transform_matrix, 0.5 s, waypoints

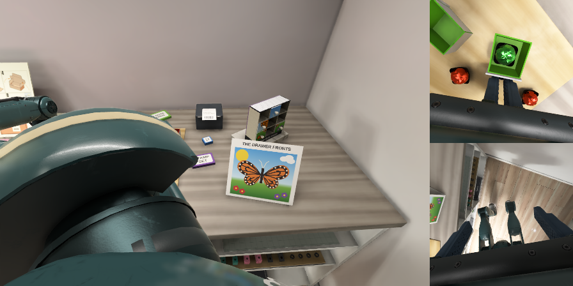R 403 -106 351, 0 0 -100, 0 -100 0, 110. L -77 674 46, 0 -10 -99, -100 3 0, 10. Base. Head 57 40. Camera 76 71 504, 42 64 -65, 84 -55 0
right matrix: 1.000 -0.002 0.001 0.403 -0.002 -1.000 0.000 -0.106 0.001 0.000 -1.000 0.351; gripper: 0.110
left matrix: -0.030 -1.000 -0.002 -0.077 -0.994 0.030 -0.102 0.674 0.102 -0.001 -0.995 0.046; gripper: 0.010
base: 0.000 0.000 0.000
head: 0.988 0.705

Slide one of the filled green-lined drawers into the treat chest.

right matrix: 1.000 -0.002 0.001 0.403 -0.002 -1.000 0.001 -0.106 0.001 -0.001 -1.000 0.351
left matrix: 0.263 -0.964 0.028 -0.001 -0.959 -0.265 -0.105 0.636 0.109 0.001 -0.994 0.105; gripper: 0.000
head: 0.975 0.704
